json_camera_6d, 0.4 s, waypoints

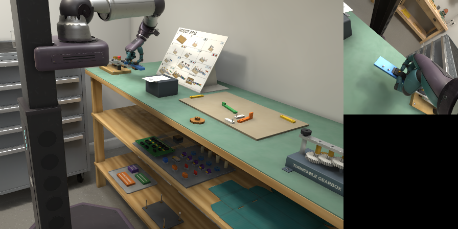R -197 -269 1702, 0 90 43, -81 26 -53, 11, tips 18 29 107, 18 63 109, 7 45 62, -10 43 56, -22 42 51. Base. Camera 1301, 4 -93 -36
{"arm": {"position": [-0.197, -0.269, 1.702], "rotation": [0.593, 0.346, -0.727, -0.805, 0.256, -0.535], "gripper": 0.011, "thumb": [0.018, 0.029, 0.107], "index": [0.018, 0.063, 0.109], "middle": [0.007, 0.045, 0.062], "ring": [-0.010, 0.043, 0.056], "little": [-0.022, 0.042, 0.051]}, "base": [0.000, 0.000, 0.000]}

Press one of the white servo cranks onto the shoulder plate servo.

{"arm": {"position": [-0.196, -0.269, 1.703], "rotation": [0.586, 0.348, -0.731, -0.810, 0.254, -0.528], "gripper": 0.015, "thumb": [0.017, 0.027, 0.106], "index": [0.017, 0.068, 0.108], "middle": [0.007, 0.044, 0.068], "ring": [-0.010, 0.041, 0.062], "little": [-0.022, 0.040, 0.056]}, "base": [0.000, -0.001, 0.000]}
